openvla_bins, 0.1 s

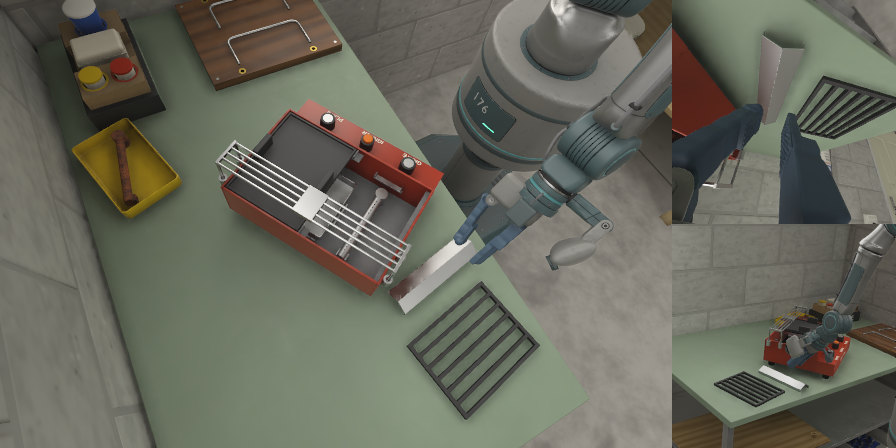R 251 55 673, -50 67 55, 62 72 -32, 28. Base. Camera 714, 7 -39 -92

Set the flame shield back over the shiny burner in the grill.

128 129 130 127 128 129 78 128 128 128
